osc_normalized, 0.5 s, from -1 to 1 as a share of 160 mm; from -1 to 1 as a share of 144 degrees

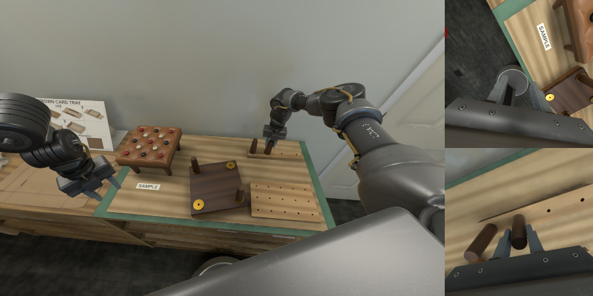R 614 -438 110, 0 0 -100, -45 -89 0, 30. L 439 270 284, 0 0 -100, 48 -88 0, 47. Base. Head -16 49. Camera 126 -21 744, 63 -18 -75, -27 -96 0

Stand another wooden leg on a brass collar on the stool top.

[-0.177, 0.418, 0.245, 0.000, 0.002, 0.211, 0.99, 0.000, 0.000, 0.000, 0.000, 0.000, 0.000, 0.15, 0.000, 0.000, 0.000, 0.000, 0.000]
